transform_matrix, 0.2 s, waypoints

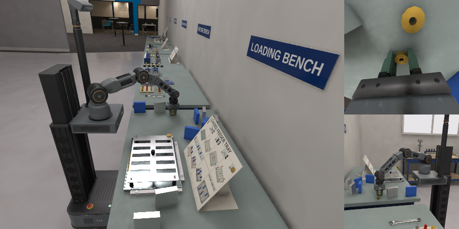R 582 269 15, 0 0 -100, 98 21 0, 28. Base. Camera 456 -1162 779, 7 88 -47, 100 -6 4
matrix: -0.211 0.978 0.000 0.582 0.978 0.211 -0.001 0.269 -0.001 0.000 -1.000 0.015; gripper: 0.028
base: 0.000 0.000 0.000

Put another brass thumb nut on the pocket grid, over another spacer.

matrix: -0.204 0.979 0.002 0.582 0.979 0.204 0.000 0.269 0.000 0.002 -1.000 0.057; gripper: 0.000
